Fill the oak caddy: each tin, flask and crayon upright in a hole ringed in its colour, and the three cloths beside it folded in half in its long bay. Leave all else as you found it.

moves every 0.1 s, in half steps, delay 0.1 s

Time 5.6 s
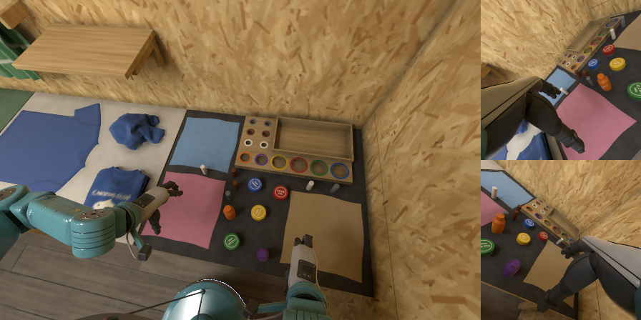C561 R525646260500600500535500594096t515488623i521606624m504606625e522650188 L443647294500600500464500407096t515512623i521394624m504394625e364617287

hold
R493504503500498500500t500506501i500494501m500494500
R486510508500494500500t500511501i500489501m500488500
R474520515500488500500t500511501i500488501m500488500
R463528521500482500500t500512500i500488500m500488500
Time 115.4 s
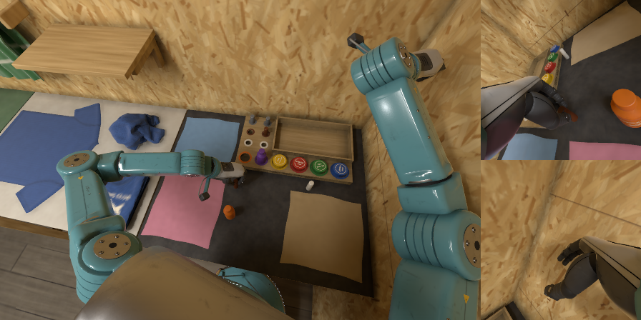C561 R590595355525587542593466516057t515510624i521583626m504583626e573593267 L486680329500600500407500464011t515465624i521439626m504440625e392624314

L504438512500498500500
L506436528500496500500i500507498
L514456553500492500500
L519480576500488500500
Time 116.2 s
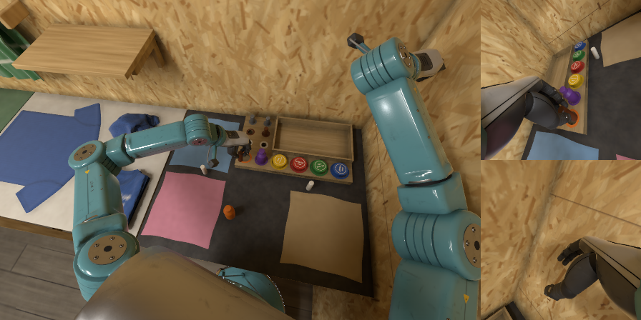C561 R590595355525587542593466515057t515510624i521583626m504583626e573593267 L493665354501600500413501451010t515465624i522439626m504440625e402623321

L522496589503486499500
L522498589503486499500e547500523
L522498589503484499500
L521496587503484499500
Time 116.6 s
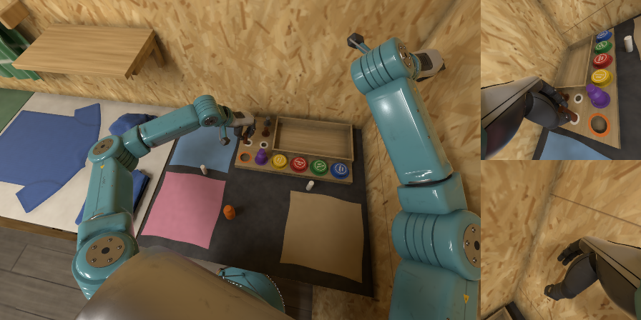C561 R590595355525587542593466516057t515510624i521583626m504583626e573593267 L497665373501600501419502442010t515465624i522439626m504440625e412624326

L521500579503486499500
L517508570504488498500
L511524550503492499500
L505538529503494499500
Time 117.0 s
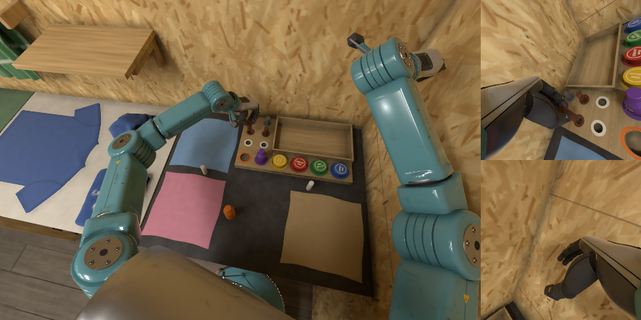C561 R590595355525587542593466515057t515510624i521583626m504583626e573593267 L501667387502600502424503435010t515465624i522439626m504440625e423625329

L501542513
L501538506
L501526503
L499518502
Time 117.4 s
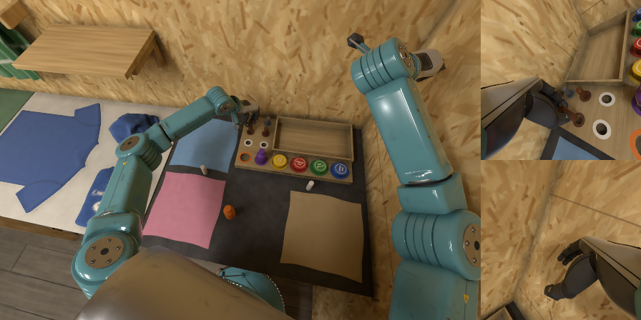C561 R590595355525587542593466516057t515510624i521583626m504583626e573593267 L501674389502600502425503434010t515465624i522439626m504440625e424627328

hold
L500502500
L502500501
hold
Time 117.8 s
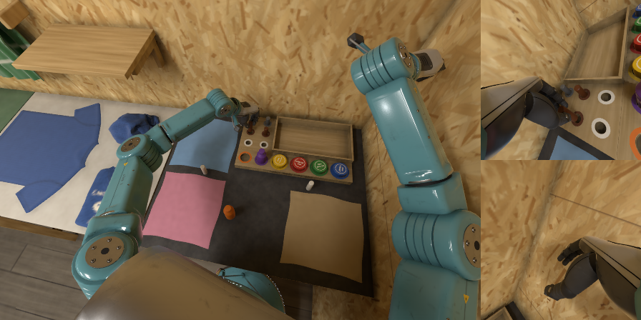C561 R590595355525587542593466516057t515510624i521583626m504583626e573593267 L501675389502600503425503434010t515465624i522439626m504440625e424628328

Lt501490497i499508497
L500500500
L498502499499500497500
L498504499500500496500
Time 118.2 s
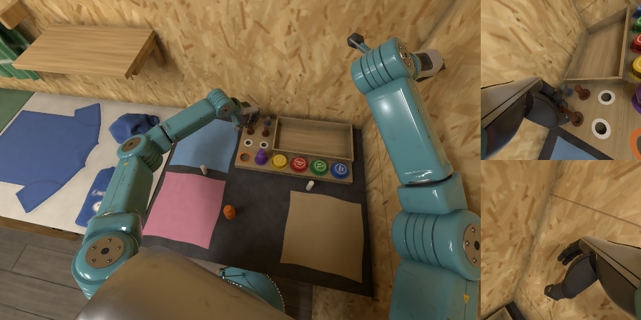C561 R590595355525587542593466516057t515510624i521583626m504583626e573593267 L501676389503600503425504434010t515465624i522440625m504440625e424628328

L497504501499500494500
L497506501499500494500
L498512499500500496500
L498516499
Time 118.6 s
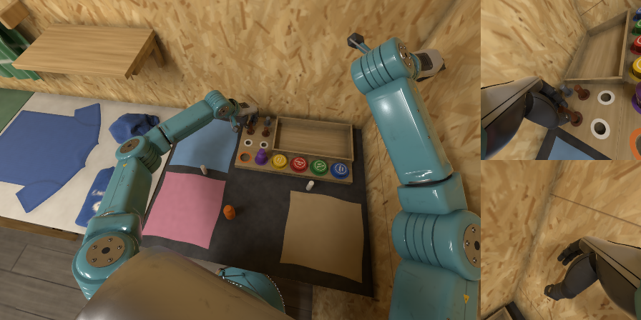C561 R590595355525587542593466516057t515510624i521583626m504583626e573593267 L501677389506600502425507434010t515465624i522440625m504440625e423630327

L500516500
L500516500
L500516500
L500512500
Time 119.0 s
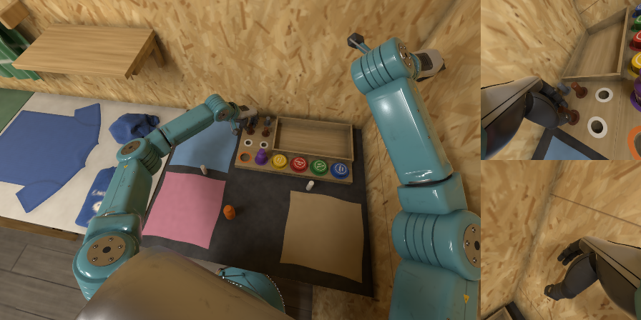C561 R590595355525587542593466516057t515510624i521583626m504583626e573593267 L501680389507600503425507434010t515465624i522440625m504440625e423631327

L500508500
L500506500
hold
hold
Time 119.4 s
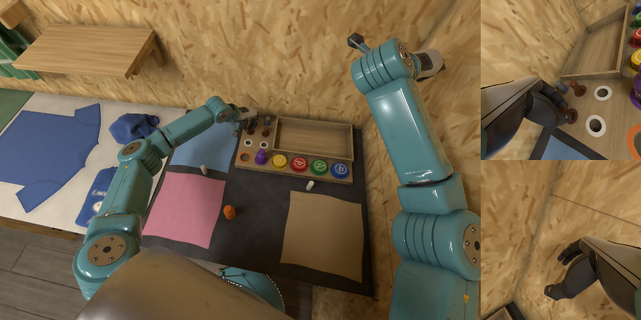C561 R590595355525587542593466516057t515510624i521583626m504583626e573593267 L501682389507600503425507434011t515465624i521439625m504440625e423632327

Lt500492498i499506498m500502500
Lt500497499i500502499m500501500
Lt500501500i500499500m500499500
Lt500501500i500499500
Lt500502500i500498500m500498500
Lt500502500i500498500m500497500
Lt500506500i500496500m500495500
hold
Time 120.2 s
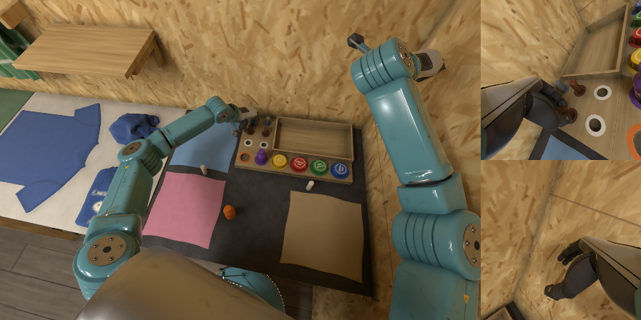C561 R590595355525587542593466516057t515510624i521583626m504583626e573593267 L501682389507600503425507434018t515469625i522436625m504436625e423632327

Li500499500m500498500
hold
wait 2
L500486500
L500472500
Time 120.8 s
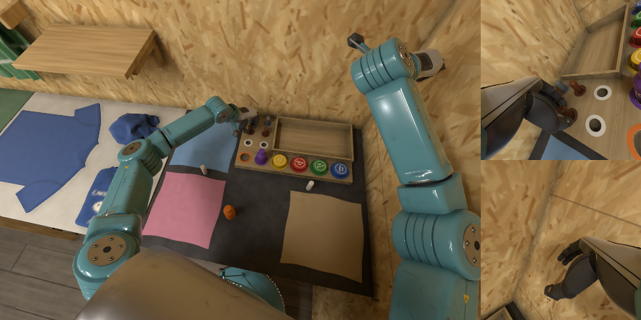C561 R590595355525587542593466516057t515510624i521583626m504583626e573593267 L501682389507600503425507434023t515473625i522435625m504434625e423631327

L500456500
L502448497e495474508
L514442485499502502500
L531444470499504502500
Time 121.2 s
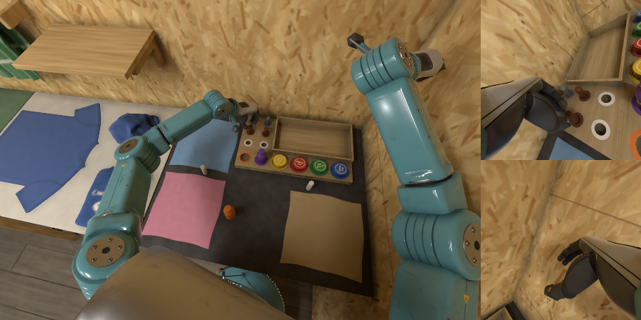C561 R590595355525587542593466516057t515510624i521583626m504583626e573593267 L501672389507600503425507434023t515473625i522435625m504434625e422627328

L550462451498506503500
L563480438497508505500
L566492433498510506500
L567494431498510506500
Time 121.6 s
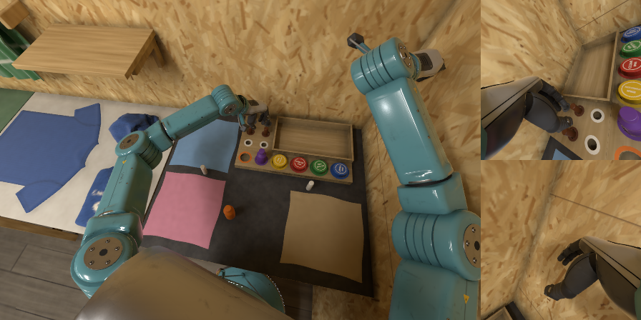C561 R590595355525587542593466515057t515510624i521583626m504583626e573593267 L510665379504600501422504437023t515473625i522435625m504434625e426625329

L567496431498508503500
L566498428498508503500e543500503
L563504426499508502500e541500502
L560506427499506502500
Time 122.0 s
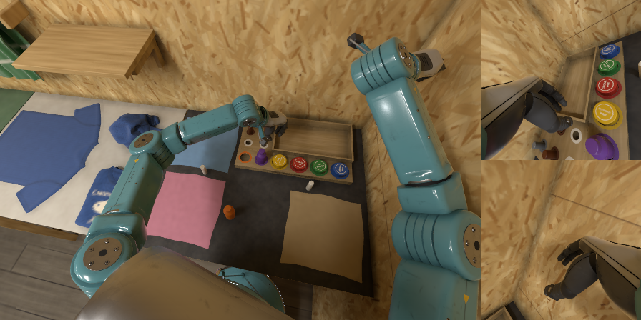C561 R590595355525587542593466515057t515510624i521583626m504583626e573593267 L524664364501600500418501443023t515473625i522435625m504434625e435626330

L559510426499506502500
L560512424500506500500
L558514423500506500500
L557514425500506500500
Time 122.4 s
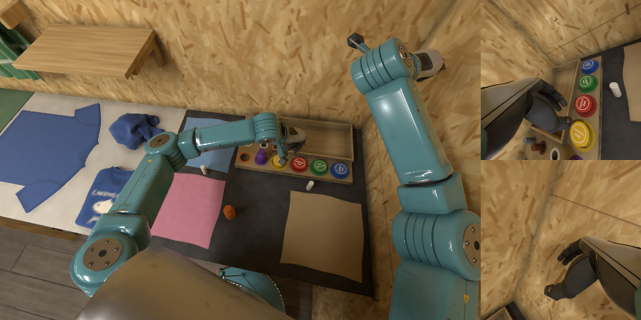C561 R590595355525587542593466515057t515510624i521583626m504583626e572593267 L539667347500600500415500447023t515473625i522435625m504434625e447629329

L553514432500506500500
L547512437500506500500
L539516446
L532520456500504500500
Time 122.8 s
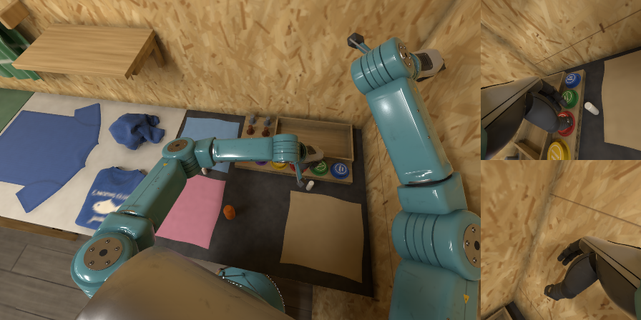C561 R590595355525587542593466515057t515510624i521583626m504583626e573593267 L549669334500600500413500450023t515473625i522435625m504434625e455631326

L522526473
L511530486e507510493
L506526494e500506496
L502516497
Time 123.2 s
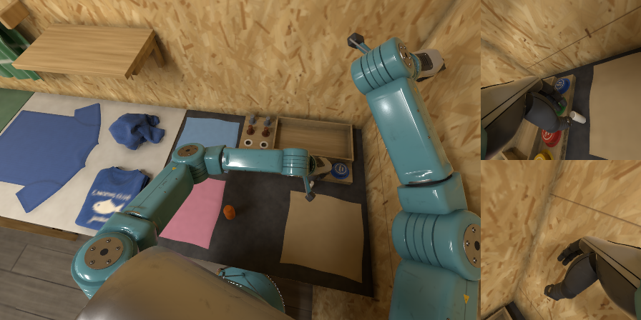C561 R590595355525587542593466516057t515510624i521583626m504583626e573593267 L554675327500600500413500451023t515473625i522435625m504434625e460634324

L501508498
hold
hold
hold
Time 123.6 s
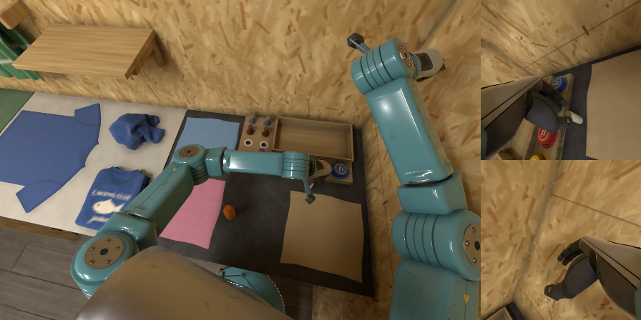C561 R590595355525587542593466516057t515510624i521583626m504583626e573593267 L554677327500600500413500452023t515473625i522435625m504434625e460635323

L499504502t501504500i499495500m500496500
L499506502
L500512500
L500516500
L500520500499500497500
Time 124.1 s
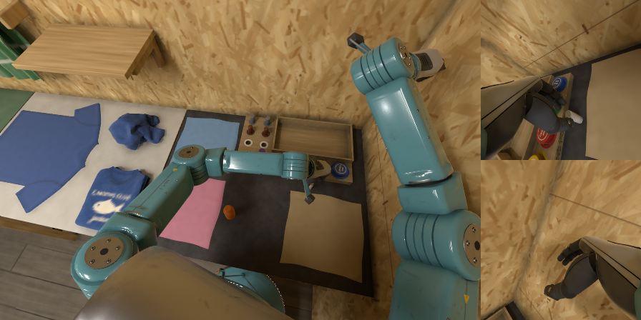C561 R590595355525587542593466516057t515510624i521583626m504583626e573593267 L554678327500600500413500451031t515476625i521430625m504430625e460636323

L500520500
L499518502
L500514500
L500510500
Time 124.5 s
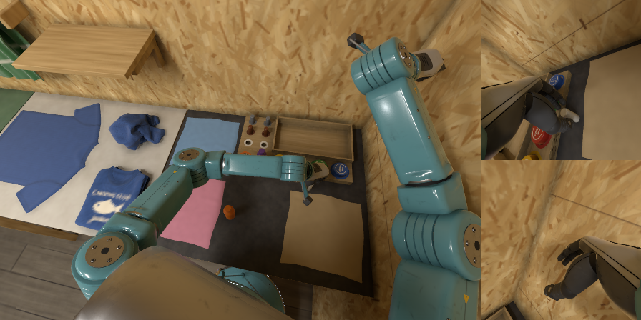C561 R590595355525587542593466516057t515510624i521583626m504583626e573593267 L554682327501600500413501451032t515477625i521430625m504430625e459637322

L500506500
hold
L500502500
hold
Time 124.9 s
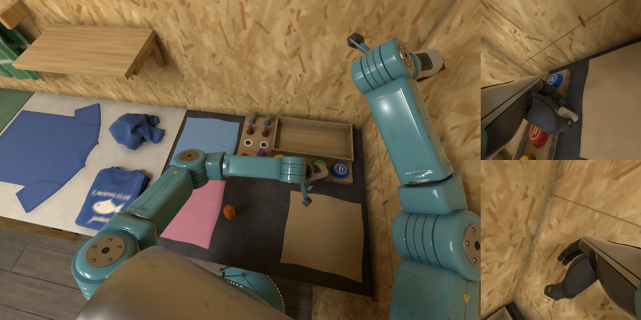C561 R590595355525587542593466516057t515510624i521583626m504583626e573593267 L554684327501600500413501451032t515477625i521430625m504430625e459638322

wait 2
Lt500493500i500505500m501504500
hold
Li500505500m500504500
Lt500495500i500505500m500504500
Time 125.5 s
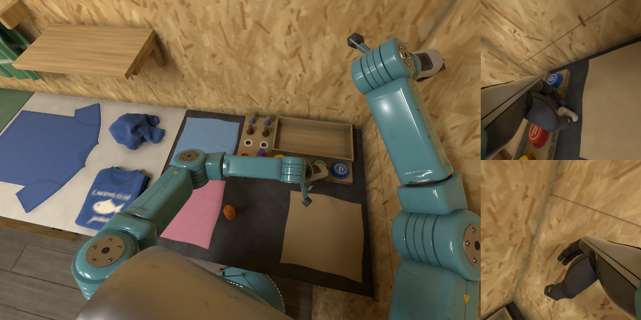C561 R590595355525587542593466516057t515510624i521583626m504583626e573593267 L554684327501600500413501451022t515471625i521434625m504433625e459638322

Lt500496500i500505500m500504500
Lt500495500i500505500m500504500
Lt500495500i500505500m500504500
Lt499500500i500501500m500504501
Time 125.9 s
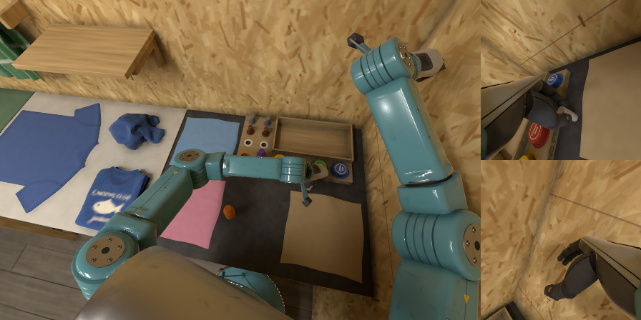C561 R590595355525587542593466516057t515510624i521583626m504583626e573593267 L554684327501600500413501451013t515467625i521439626m504439625e459638322

Lm500505500
Lt500496499i500503499m500500499
Lt501490498i500506499m500500499
Lt501489497
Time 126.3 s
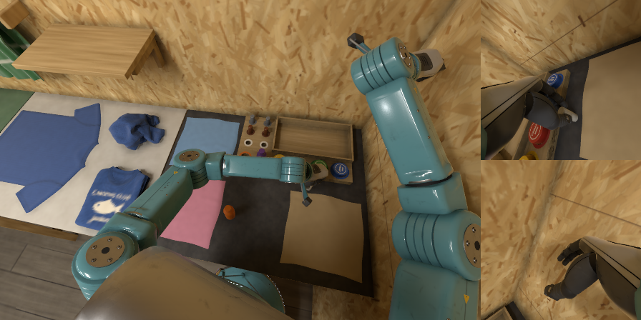C561 R590595355525587542593466516057t515510624i521583626m504583626e573593267 L554684327501600500413501451012t515467625i521440626m504440625e459638322

Li500506498m500502499
Lt501491497i500507497
Lm500503499
hold
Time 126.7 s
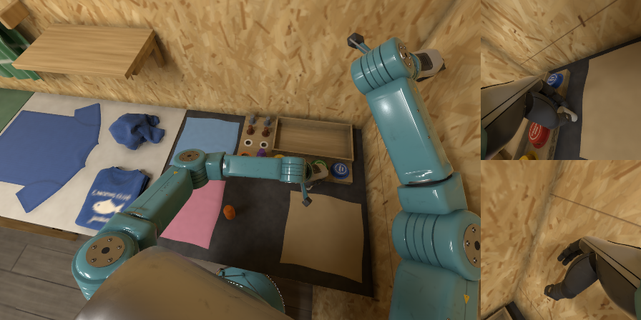C561 R590595355525587542593466516057t515510624i521583626m504583626e573593267 L554684327501600500413501451011t515466625i522440625m504440625e459638322

Lt501490497i499507498
L500498500
L500488500
L502474501i499508498
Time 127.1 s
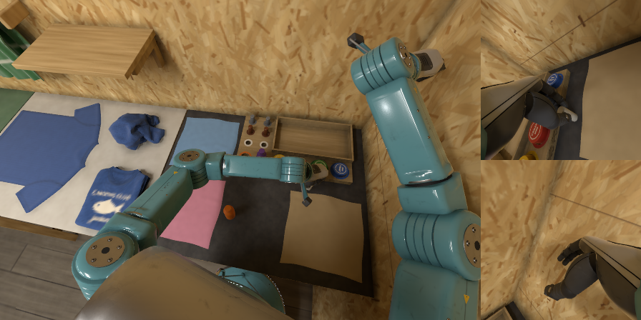C561 R590595355525587542593466516057t515510624i521583626m504583626e573593267 L554683327501600500413501451011t515465625i521440626m504440625e459638322

L502458501
L500446500
L494434510t501489497
L488432526502498501500
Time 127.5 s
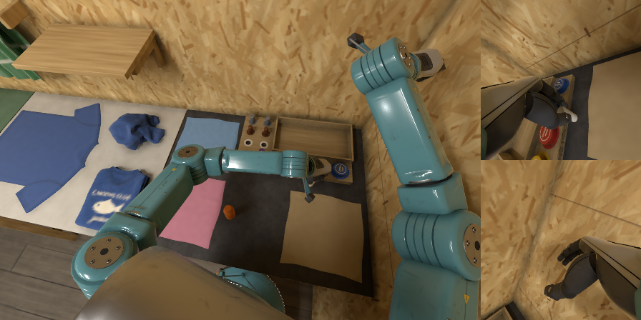C561 R590595355525587542593466516057t515510624i521583626m504583626e573593267 L554674327501600500413501451011t515465625i521440626m504440625e460635324

L478452550502496501500t502489497i500509497m500503499e483466520
L469478572499494502500
L463494585499494502500
L462496587500494500500t502488497
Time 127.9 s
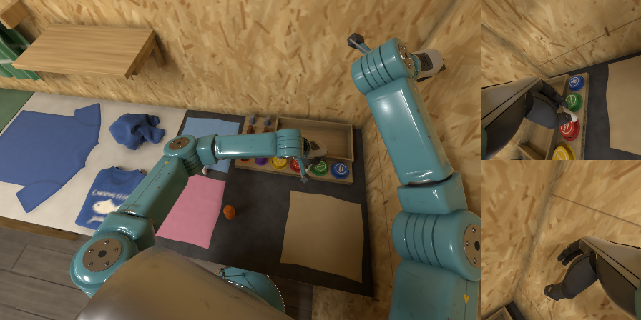C561 R590595355525587542593466516057t515510624i521583626m504583626e573593267 L549665339500600500414500449010t515465625i522440626m504440625e456629327

L462498587500494500500
L460498586500492500500
L455498583502492501500
L448498576503492499500
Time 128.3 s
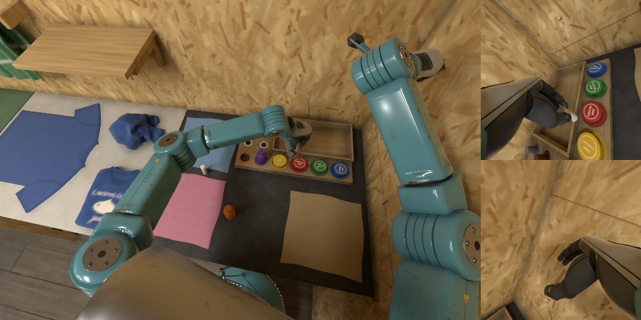C561 R590595355525587542593466516057t515510624i521583626m504583626e573593267 L539665360500600500417500444010t515465625i522440626m504440625e448626329

L436500561501492498500
L424502549501492498500e436494504
L420504533503492499500
L428506521502494497500
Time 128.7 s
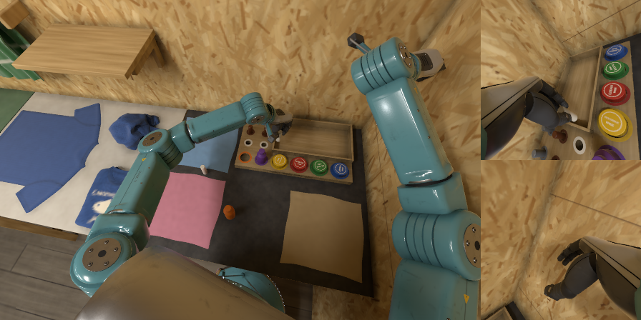C561 R590595355525587542593466516057t515510624i521583626m504583626e573593267 L525665370501600501420502440010t515465625i522440626m504440625e440626330

L445522513501494498500
L464534508
L483538504500498500500
L494536501
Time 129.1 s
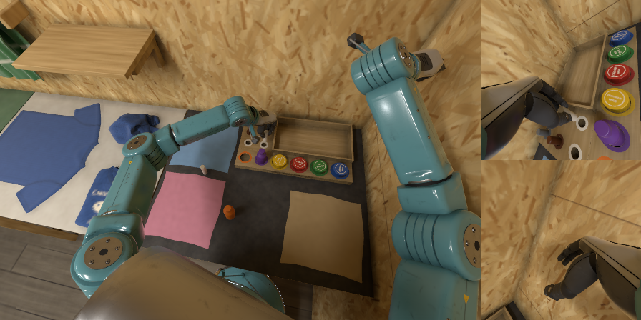C561 R590595355525587542593466516057t515510624i521583626m504583626e573593267 L515671373502600502422503437010t515465625i522440626m504440625e428628329

L497528501
L500518500
L500508500
hold
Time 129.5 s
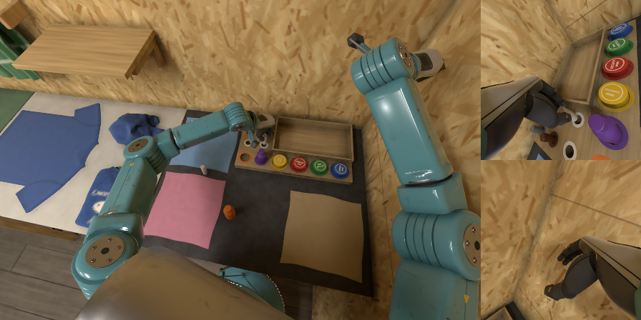C561 R590595355525587542593466516057t515510624i521583626m504583626e573593267 L515675373502600502423503437010t515465625i522440626m504440625e428630328

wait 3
L498504499498500499500
L498506499498500496500
L497512501
L497514501499500497500
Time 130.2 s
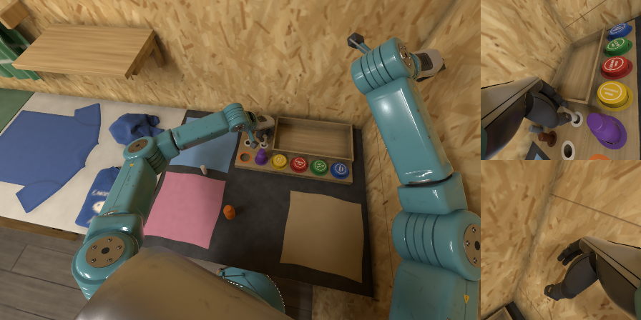C561 R590595355525587542593466516057t515510624i521583626m504583626e573593267 L514676372504600501423504437010t515465625i522440626m504440625e427631328

L497518501
L500518500
L501518498
L501514498
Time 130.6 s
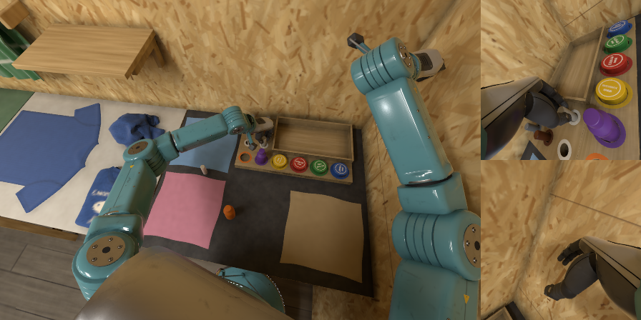C561 R590595355525587542593466516057t515510624i521583626m504583626e573593267 L514679373504600501423504437010t515465625i522440626m504440625e427632327

L500510500
L500506500
L500504500
hold
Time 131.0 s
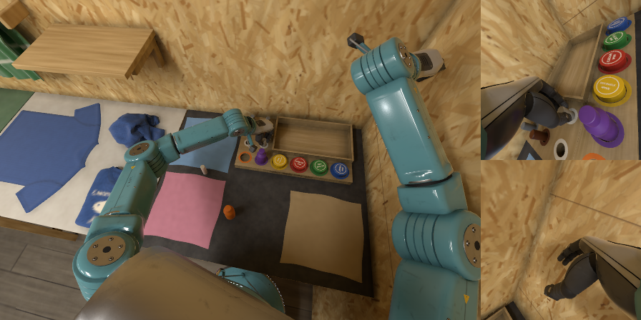C561 R590595355525587542593466516057t515510624i521583626m504583626e573593267 L514682372504600501423504437010t515465625i522440626m504440625e427633327

hold
Lt501494498i499505498m500502499
Lt500501500i500501500m500501500
Li500499500m500499500
Lt500501500i500498500m500498500
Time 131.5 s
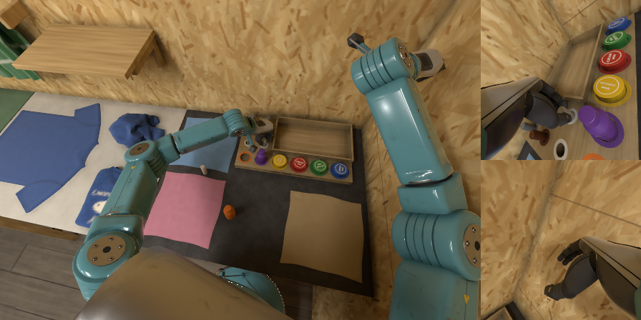C561 R590595355525587542593466516057t515510624i521583626m504583626e573593267 L514682372504600501423504437012t515467625i522440626m504440625e427633327

Lt500502500i500498500m500497500
Lt500503500i500497500m500497500
Lt500506500i500495500m500494500
Lt500504499m500496500
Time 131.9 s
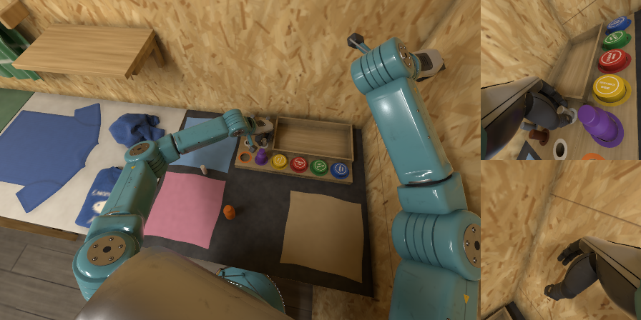C561 R590595355525587542593466516057t515510624i521583626m504583626e573593267 L514682372504600501423504437018t515469625i522437626m504437625e427633327

Li500498499m500498500
hold
hold
hold
L500488500
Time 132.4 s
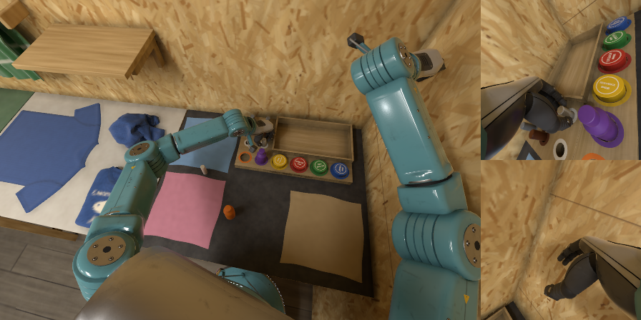C561 R590595355525587542593466516057t515510624i521583626m504583626e573593267 L514682372504600501423504437024t515473624i522434625m504434625e427633327

L500472500
L499456502
L491448499
L467452493499500502500
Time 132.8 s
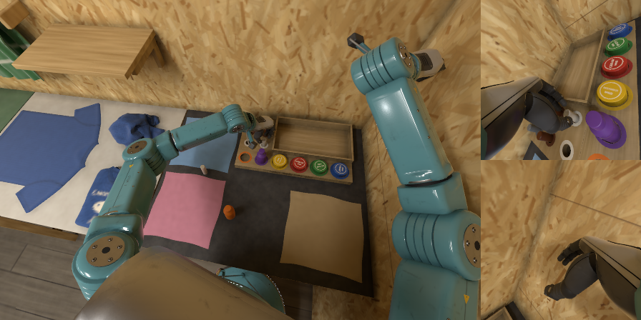C561 R590595355525587542593466516057t515510624i521583626m504583626e573593267 L513674373504600501423504437024t515473624i522434625m504434625e426630328

L441462489498500503500e444472498
L420478485498498506500
L410490481
L410498474498498503500
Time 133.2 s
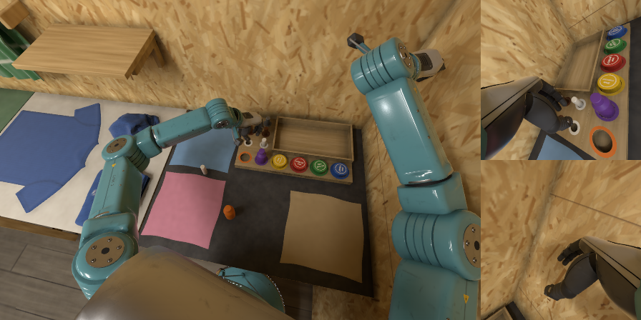C561 R590595355525587542593466516057t515510624i521583626m504583626e573593267 L500668370502600501423502436024t515473624i522434625m504434625e416626327

L413500466498498503500
L415504458
L416508454
L418508451
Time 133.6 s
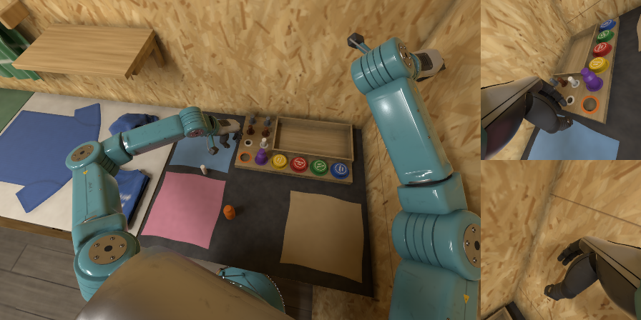C561 R590595355525587542593466516057t515510624i521583626m504583626e573593267 L479669361500600500424500435024t515473624i522434625m504434625e394620317

L419508452
L426508453497498501500
L432508457
L442510464
